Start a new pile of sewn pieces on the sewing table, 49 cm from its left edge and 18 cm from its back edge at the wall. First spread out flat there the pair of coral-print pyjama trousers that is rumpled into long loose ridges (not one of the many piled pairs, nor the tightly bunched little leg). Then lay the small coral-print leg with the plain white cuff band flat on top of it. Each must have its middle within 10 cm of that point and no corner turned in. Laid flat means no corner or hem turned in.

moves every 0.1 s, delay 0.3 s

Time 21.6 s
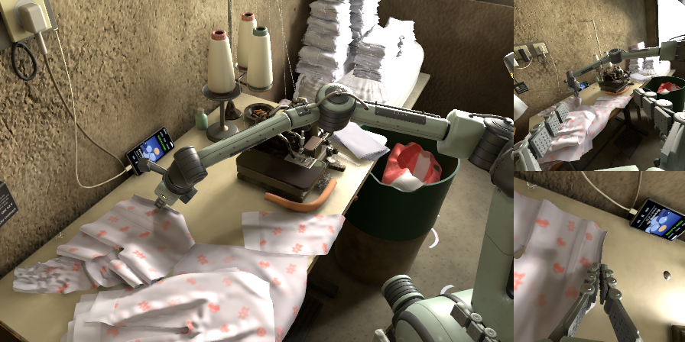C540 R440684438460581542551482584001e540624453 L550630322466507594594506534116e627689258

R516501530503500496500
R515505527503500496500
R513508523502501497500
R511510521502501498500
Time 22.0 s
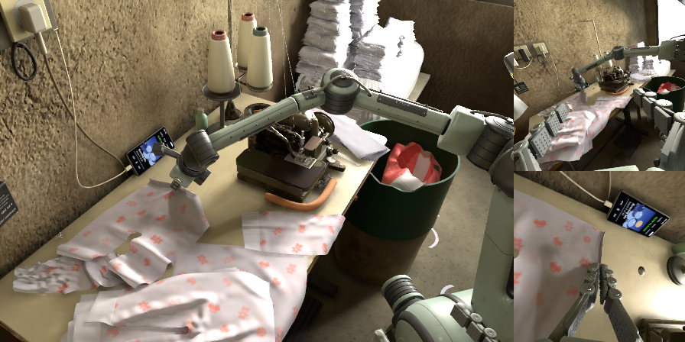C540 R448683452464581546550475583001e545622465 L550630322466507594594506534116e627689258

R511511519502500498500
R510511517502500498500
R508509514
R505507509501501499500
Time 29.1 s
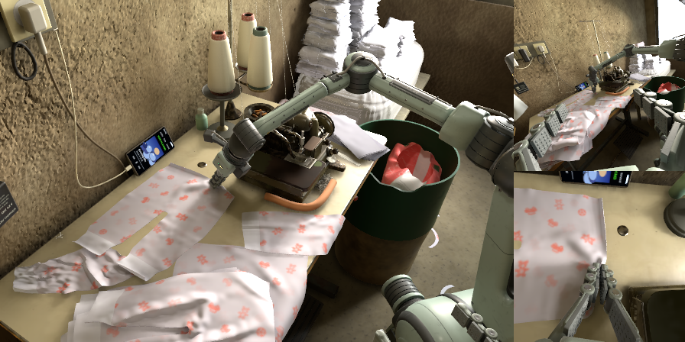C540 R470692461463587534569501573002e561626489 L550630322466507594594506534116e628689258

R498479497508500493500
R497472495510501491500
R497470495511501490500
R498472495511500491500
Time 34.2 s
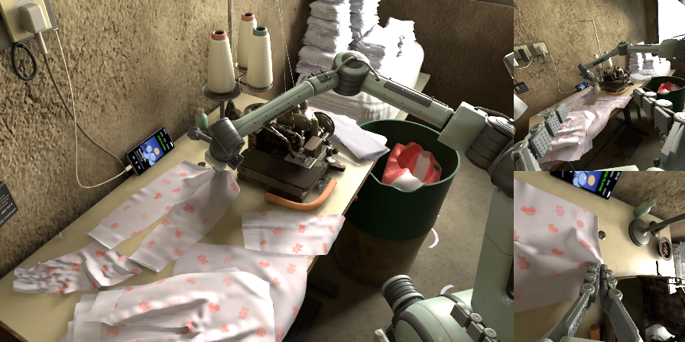C540 R473679462486581557564463567002e551619475 L550630322466507594594506534116e627689258

R495513495496499503500
R495511495496500504500
R496509496
R497506497498500502500
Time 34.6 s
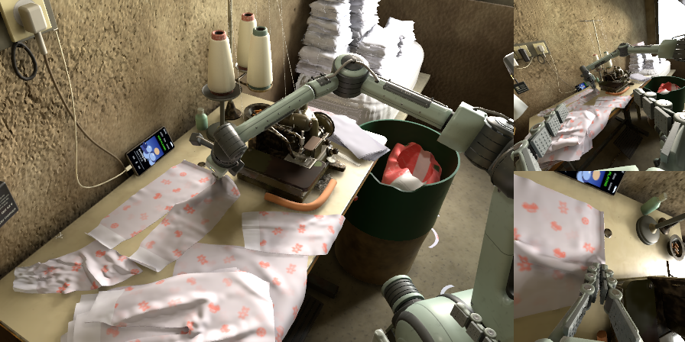C540 R472685461482582554565469569002e551621476 L550630322466507594594506534116e627689258

R498504498
hold
hold
hold
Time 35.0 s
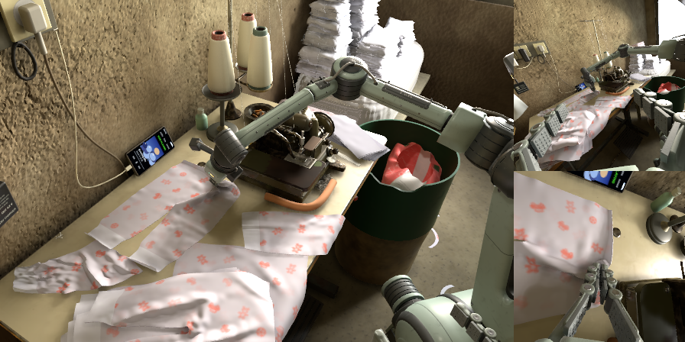C540 R470689459479584551566474570002e551623476 L550630322466507594594506534116e627689258

hold
R500500500500500500528
hold
hold
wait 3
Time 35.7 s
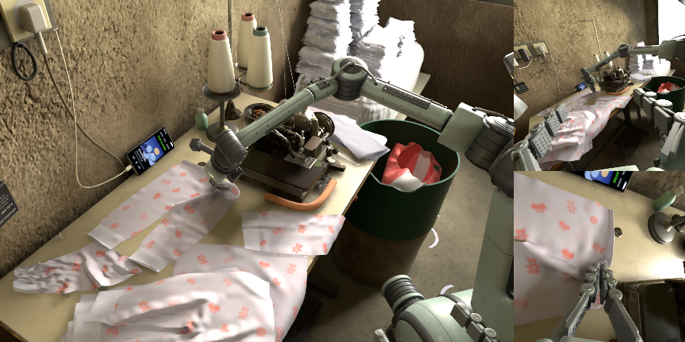C540 R470689459479584551566474570006e551623476 L550630322466507594594506534116e627689258

hold
hold
hold
hold
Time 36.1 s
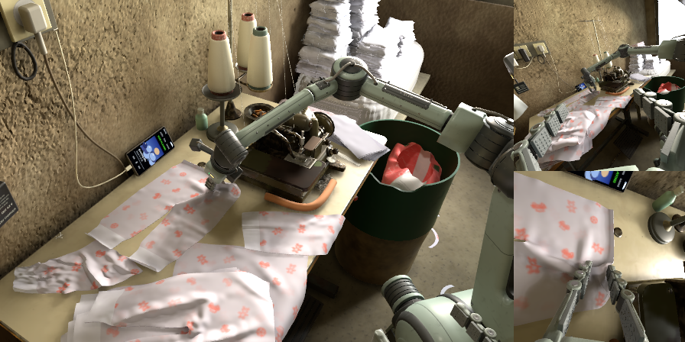C540 R470689459479584551566474570030e551623476 L550630322466507594594506534116e627689258

R500498500
R500495500
R501491500499500501500
R503488500498500502500
R505486500496500504500
R507488500493500506500
R508491500491500508500
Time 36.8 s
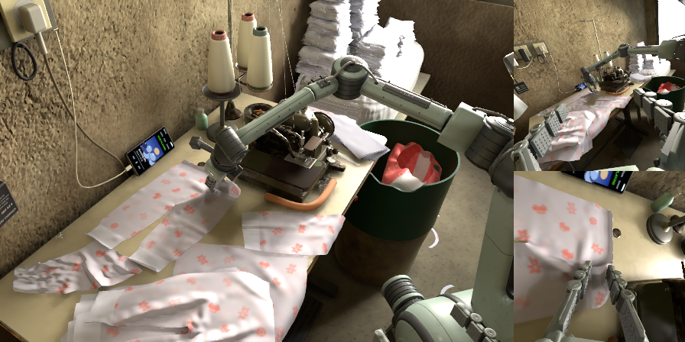C540 R470686459478584550566475571030e553622478 L550630322466507594594506534116e627689258

R509493499491500509500
R508496498492501507500
R505498499494501505500
R502499500497500502500
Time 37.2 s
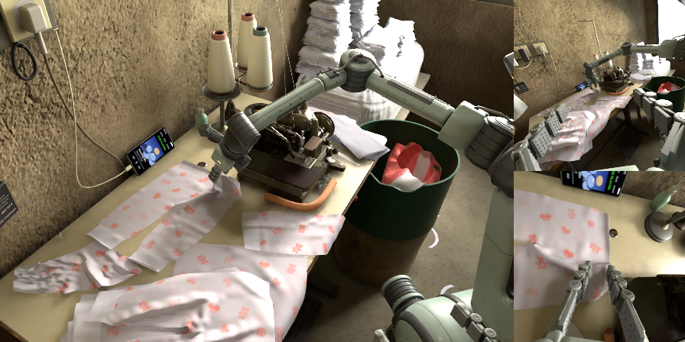C540 R473681459469586541568490573030e560622488 L550630322466507594594506534116e627689258

hold
hold
R500500500500500500500
hold
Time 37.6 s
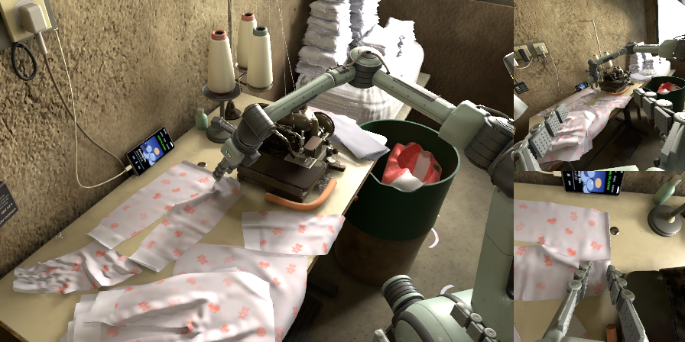C540 R475680458464586535569500573030e564623491 L550630322466507594594506534116e627689258

R500500500500501500500
R501500499499503500500
R502501498499506500500
R502501498499509500500e494495493
R503501497499512499500
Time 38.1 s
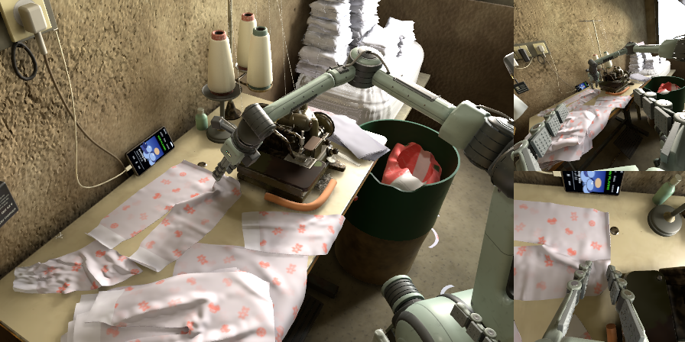C540 R476680458464587535570500571030e563623491 L550630322466507594594506534116e627689258

R504500496498515499500
R504502496498516500500
R504502496498516500500
R505501495498517499500
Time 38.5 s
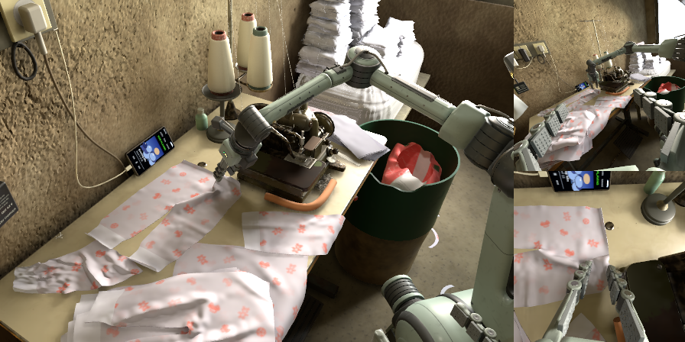C540 R477681457472588539582501558030e560621487 L550630322466507594594506534116e627689258

R505501495498517499500
R504501495498517499500
R504501495498517500500
R504501495498517500500
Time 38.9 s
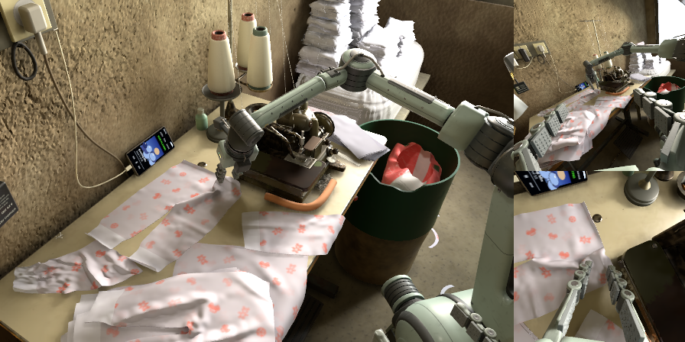C540 R479681455483589542594502535030e556621483 L550630322466507594594506534116e627689258

R505501496498517499500
R505502495498517499500
R505502495498517500500
R504501495498516500500e495499492
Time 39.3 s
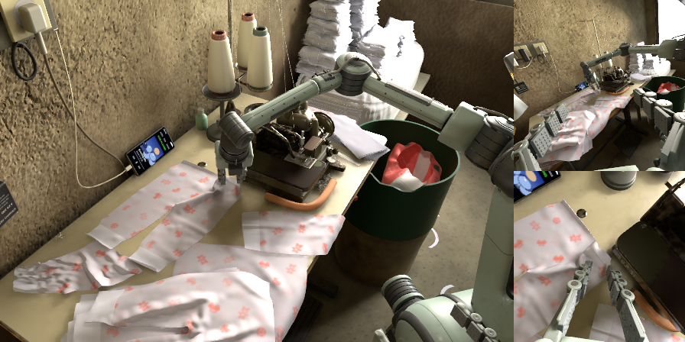C540 R481682453494591542600502509030e553621478 L550630322466507594594506534116e627689258

R504501495498516499500e496498492
R504501495498515499500
R503501496498514500500
R502501497498511500500
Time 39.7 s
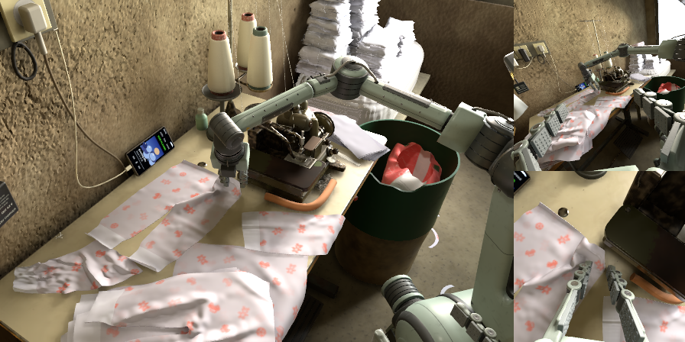C540 R483682451505592539599501484030e550621474 L550630322466507594594506534116e627689258

R502501498499507500500
R501500499500503500500
R501499500500501500500
R500500500
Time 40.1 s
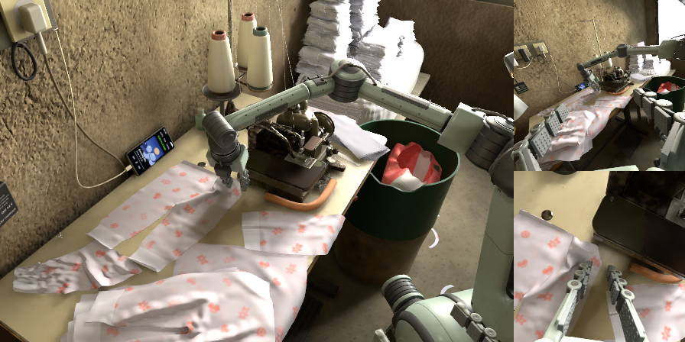C540 R484683449512593535595500468030e549622473 L550630322466507594594506534116e627689258

hold
hold
R500503500
R500507500
R499512500
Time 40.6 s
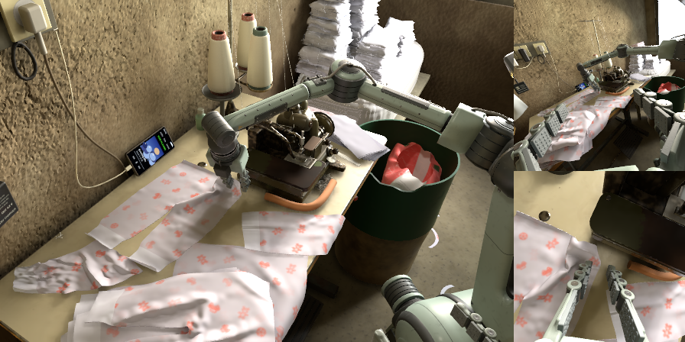C540 R484683449512593535594500467030e549622473 L550630322466507594594506534116e627689258

R499514500500500499500
R500514500
R500512500
R500507500
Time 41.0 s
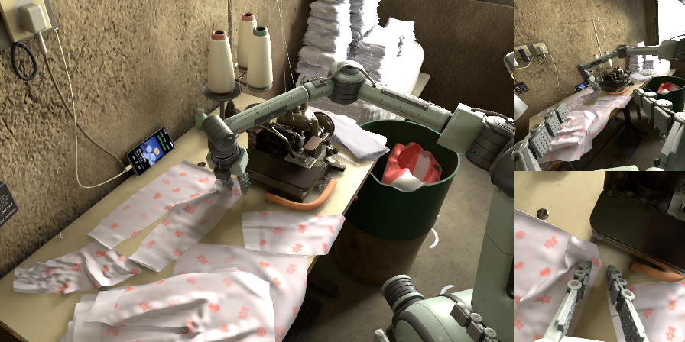C540 R484686449512593535594500467030e548624472 L550630322466507594594506534116e627689258

R500504500
R500502500
hold
hold
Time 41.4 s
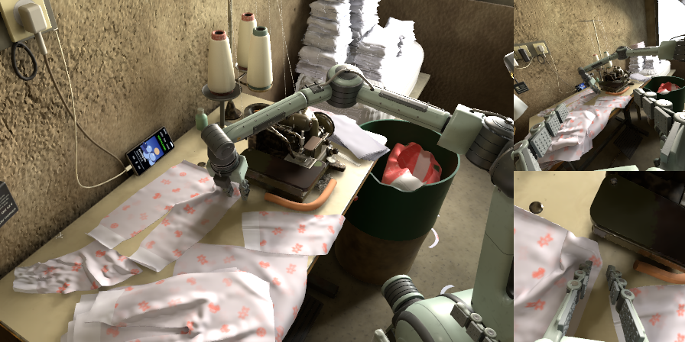C540 R484691449513593535594499467030e548626472 L550630322466507594594506534116e627689258

hold
R500502501
R500504501
R501505502
R501506502500500500470
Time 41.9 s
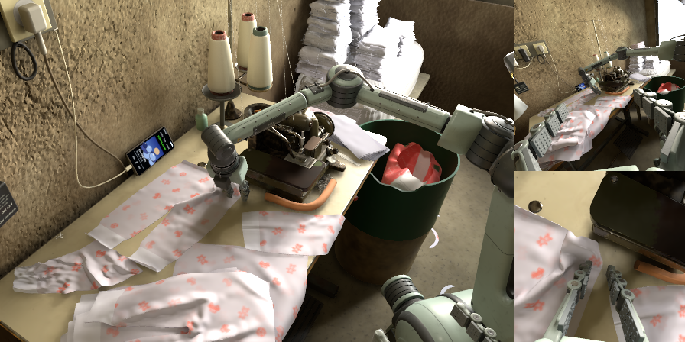C540 R484691449513593535594500467030e548626472 L550630322466507594594506534116e627689258

R501506502
R501506502
hold
hold
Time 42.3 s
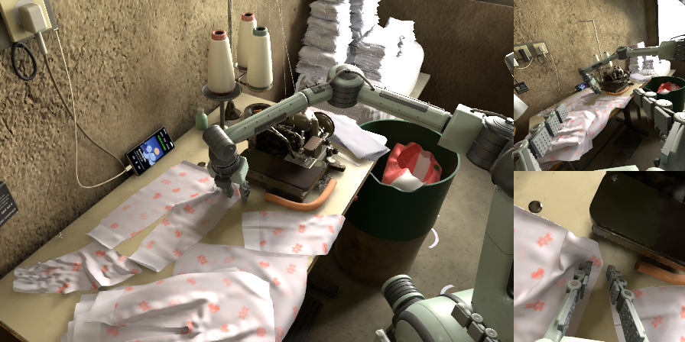C540 R484692450511593535594501467027e548626473 L550630322466507594594506534116e627689258

hold
R501505501
hold
hold
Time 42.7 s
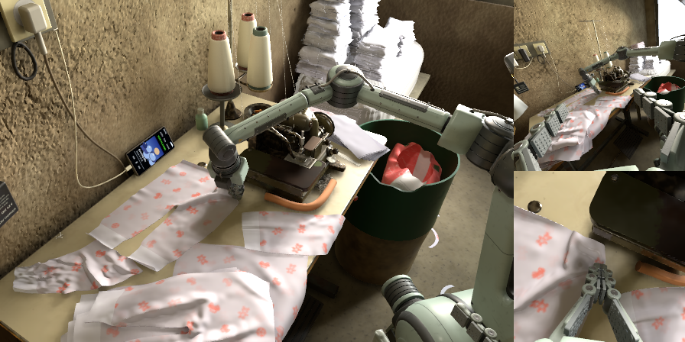C540 R484692450512593535594501467000e548626473 L550630322466507594594506534116e627689258

hold
hold
R501506501
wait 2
R502505501
R503505500
R505505498
R508505497
R508505497
R508505497
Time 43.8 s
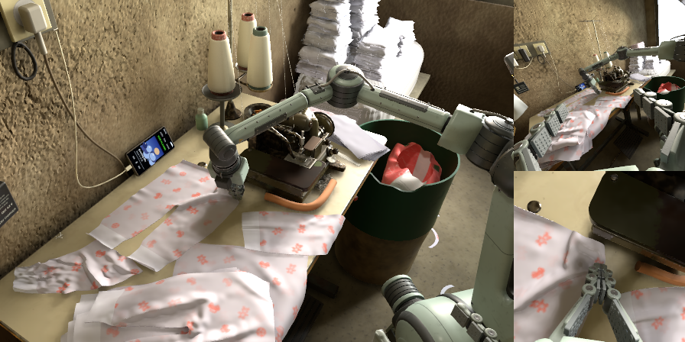C540 R484692450512593535594501467000e549626473 L550630322466507594594506534116e627689258

R508505496
R508505496
R506506497
R504506499
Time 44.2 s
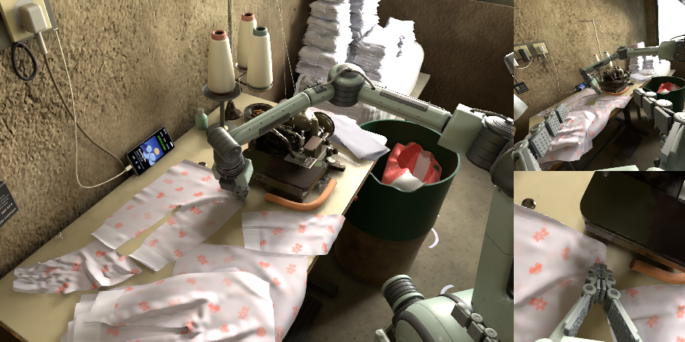C540 R487692448512593535594501467000e550626475 L550630322466507594594506534116e627689258

R503506500
R503506500
hold
hold
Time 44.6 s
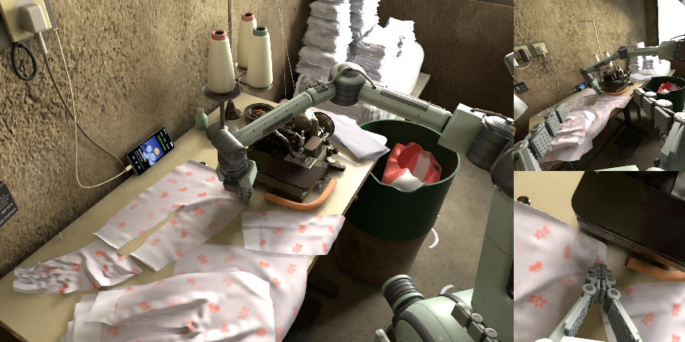C540 R489692447512593535594501467000e550626475 L550630322466507594594506534116e627689258

hold
R501502500
R501497499
R500489497500499499500
R500481494501497499536
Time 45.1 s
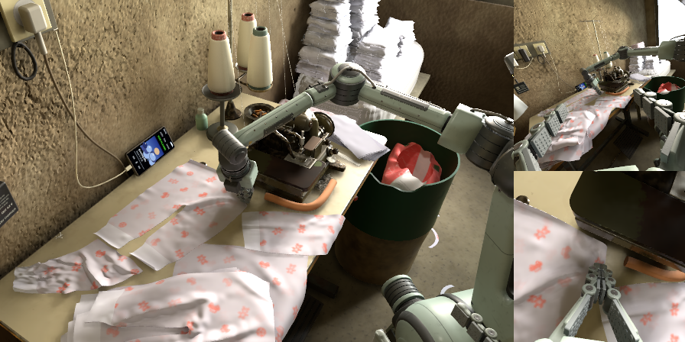C540 R490692447512593535594500467000e550626475 L550630322466507594594506534116e627689258

R500481485503493499500
R500484476505489499500
R500487470507486499500e489488476
R500489467507484499500e490483473
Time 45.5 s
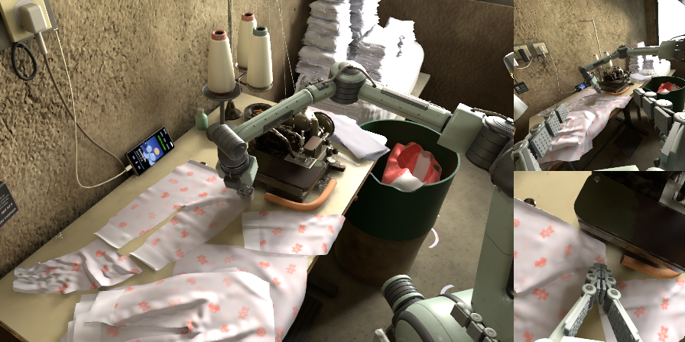C540 R490686443511592538596500472000e549623473 L550630322466507594594506534116e627689258

R500489466507484499500e491480470
R500490470506486499500e493479471
R500493477504489499500e496485479
R500496485503493499500
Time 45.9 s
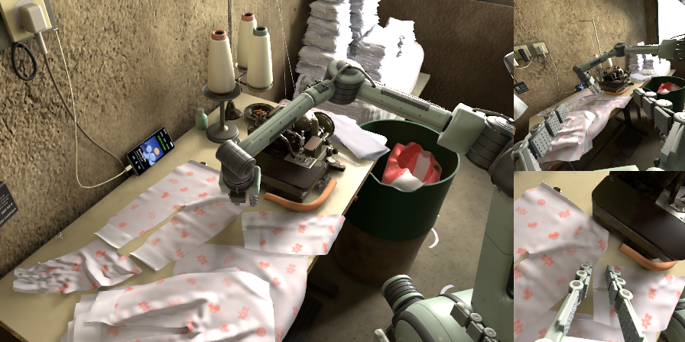C540 R489680429503587549600500495036e545616462 L550630322466507594594506534116e627689258

R500499493501497500500
R499500498500499500500
hold
R500500500
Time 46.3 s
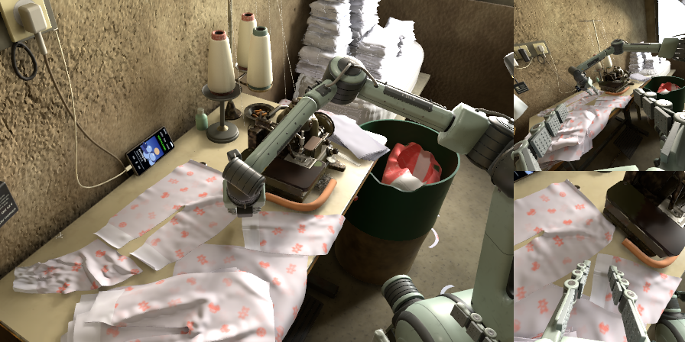C540 R489678422498585553600499506036e543612455 L550630322466507594594506534116e627689258

R500501500
R500503500
R499507500
R498513500500500501500
R498518500
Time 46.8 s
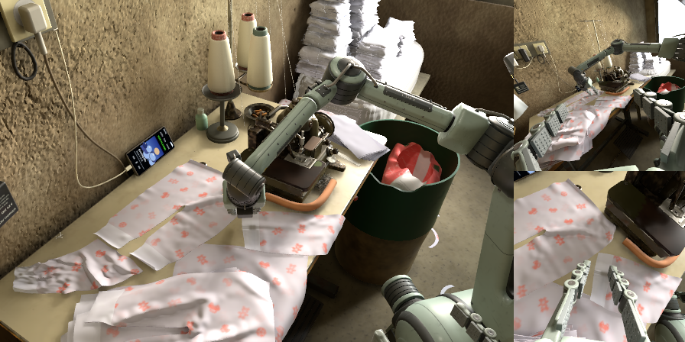C540 R489678422498585553600499506036e543613455 L550630322466507594594506534116e627689258

R498520499
R498519499
R499515500499500501500
R500511500
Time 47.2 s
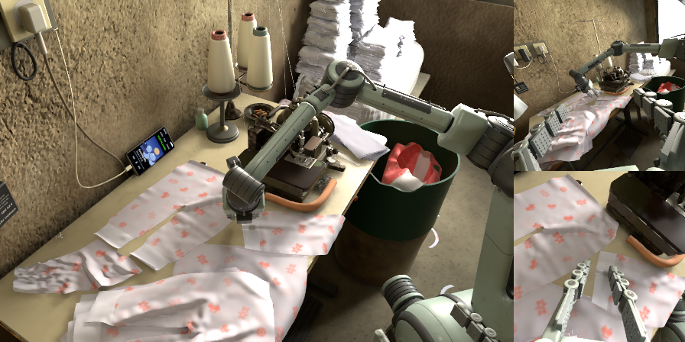C540 R489685422497585553600499506036e542616454 L550630322466507594594506534116e627689258

R500506500
R500503500
R500502500
hold
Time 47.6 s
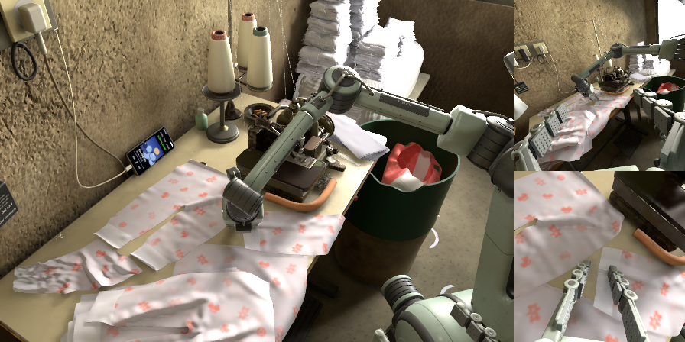C540 R488691422496585552600500506036e542618454 L550630322466507594594506534116e627689258

hold
hold
hold
R500502501
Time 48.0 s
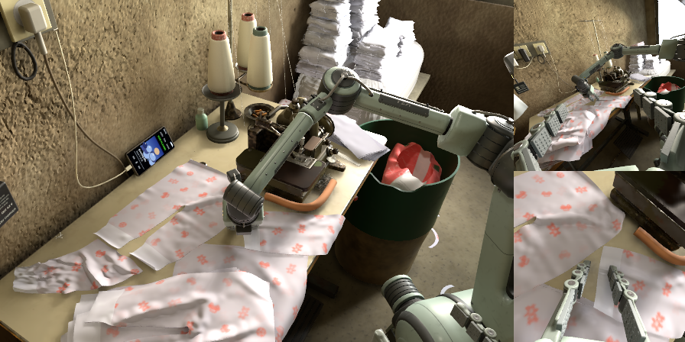C540 R488691422496585552600500506036e542619454 L550630322466507594594506534116e627689258

R500503502
R500504502
R500505502501500500464
hold
R500505502500500500500
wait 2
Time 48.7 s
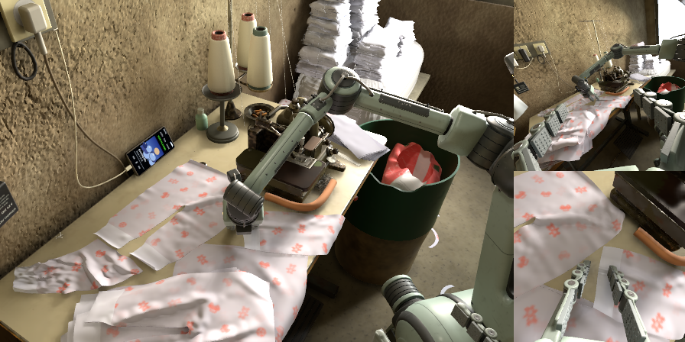C540 R488692422496585553600500506036e542619454 L550630322466507594594506534116e627689258

hold
hold
hold
R499504501
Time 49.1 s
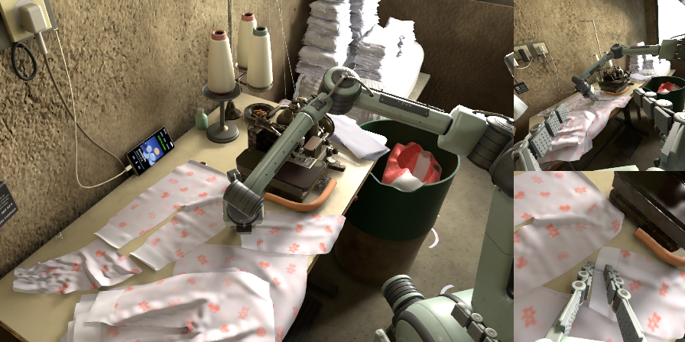C540 R488692422497585553600500506007e542619455 L550630322466507594594506534116e627689258

R499505501
hold
R500506501
hold
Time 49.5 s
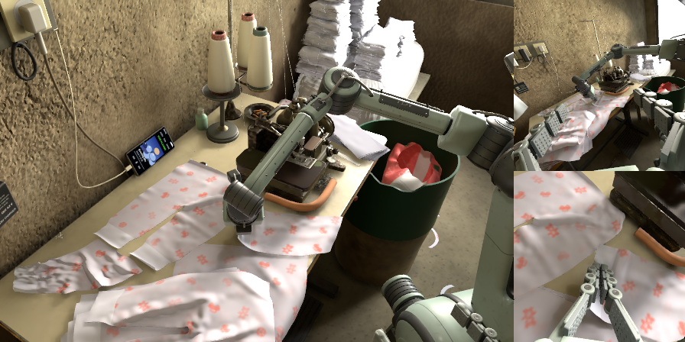C540 R488692423496585553600500506001e542619455 L550630322466507594594506534116e627689258

R500506502
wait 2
R499503501
R498499501
R496491501
R493482500
R488476501500500501500
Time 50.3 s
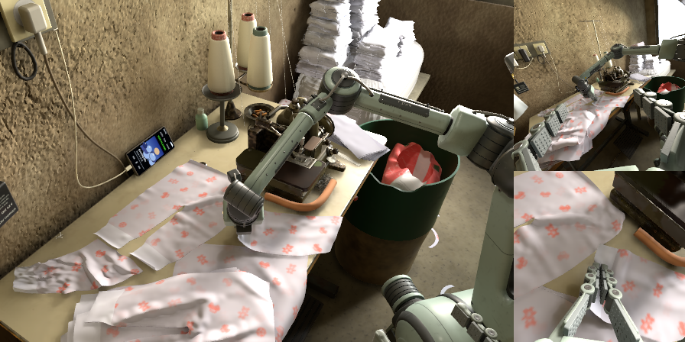C540 R488692423497585553600500506001e542619455 L550630322466507594594506534116e627689258

R483474504500501503500
R477477510499502505500
R471480515499503508500
R466483520498503510500
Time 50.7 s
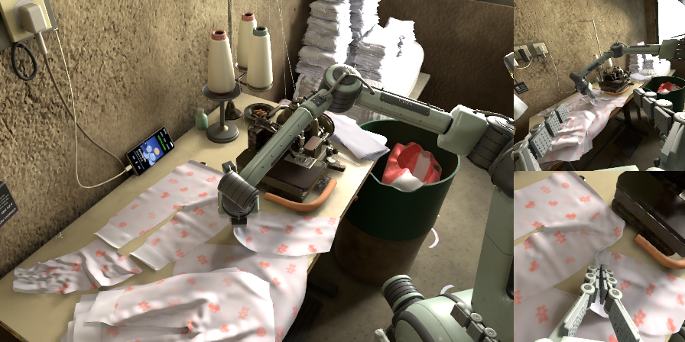C540 R484684423496585553600501506001e542616454 L550630322466507594594506534116e627689258

R463487523498503512500
R461492527498503514500
R461498529497503515500
R463504530496502515500
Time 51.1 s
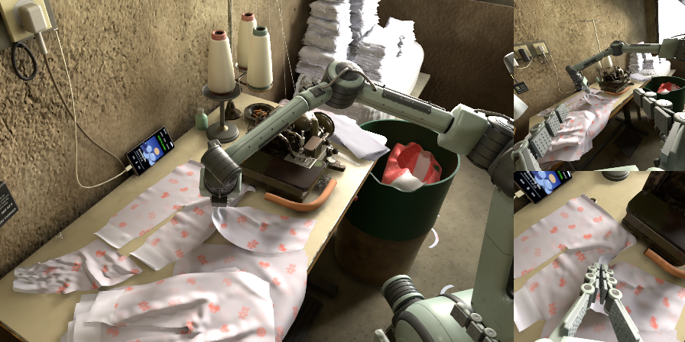C540 R471675431488585551599513501001e543614454 L550630322466507594594506534116e627689258

R465509530497500515500
R468512527497499514500
R472514524497499512500
R476515520498499511500e502508509
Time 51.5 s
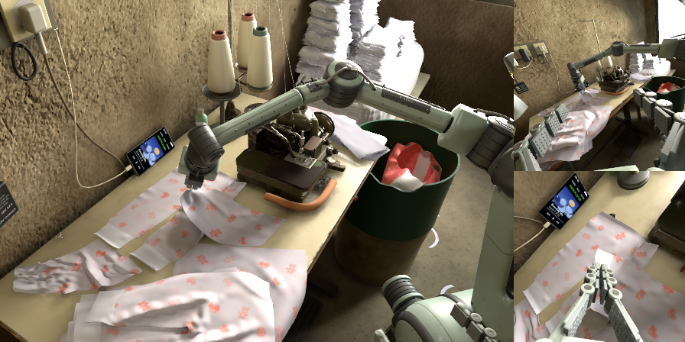C540 R454675443473584547594533496001e544617459 L550630322466507594594506534116e627689258

R478516517498499510500
R479517516498499509500
R479518517498498509500
R481516515499498508500
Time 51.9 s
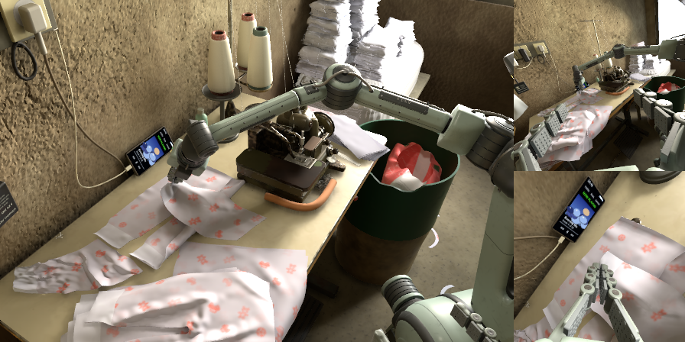C540 R442681453458579544587549495001e544621463 L550630322466507594594506534116e627689258

R484513512499499507500
R489509507499499505500
R494506505499499503500
R498503502
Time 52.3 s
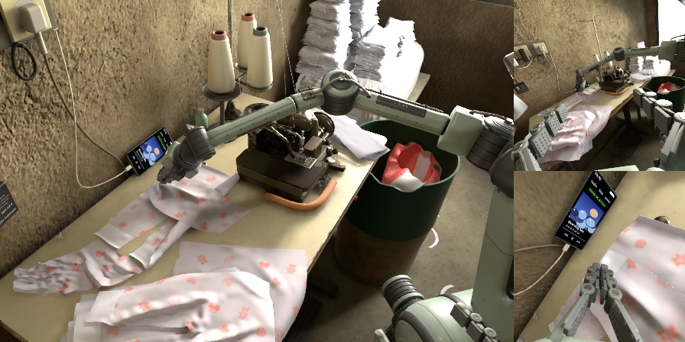C540 R434687460449575542581558495001e544627464 L550630322466507594594506534116e627689258

hold
R500500500
hold
hold
